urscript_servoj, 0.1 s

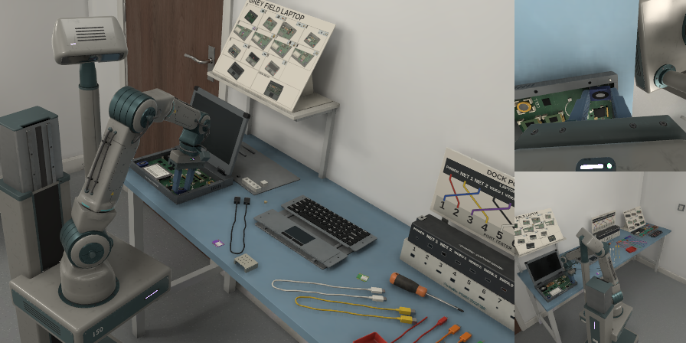R joints -65 18 32 107 -5 71 -67, 31 405 44, -5 -22 -97, -22 -95 23, 35. Torso joints 310. Base. Camera 1125 -801 1013, -49 73 -48, 80 59 8
servoj([-1.1414, 0.3086, 0.5635, 1.8638, -0.0918, 1.2314, -1.1749])
rq_move(174)
set_torso([0.310])
set_base([0.000, 0.000, 0.0000])

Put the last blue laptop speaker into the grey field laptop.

servoj([-1.1430, 0.3166, 0.5626, 1.8728, -0.0963, 1.2150, -1.1713])
rq_move(187)
set_base([0.000, 0.000, 0.0002])
